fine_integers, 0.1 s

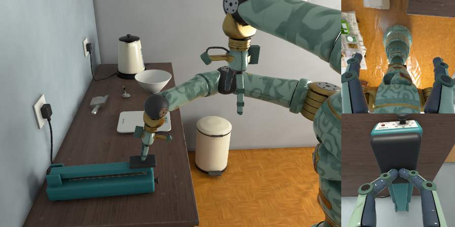R 552 -175 115, 26 1 -96, -5 100 0, 0, tips 0 -5 96, 0 6 96. L 358 16 399, -1 0 -100, 0 -100 0, 83, tips 0 50 96, 0 -49 97. Camera 505 502 643, -5 -87 -49, -100 6 0
55200,-17507,11465,-794,28741,61,0,0,-534,9567,0,554,9607,35769,1590,39899,31393,5,-80,8320,0,4966,9636,0,-4933,9671

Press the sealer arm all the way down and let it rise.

55824,-17457,14231,-792,28754,90,0,0,66,9267,0,-546,9107,35761,1590,39947,31402,5,-49,8320,0,4966,9636,0,-4933,9671
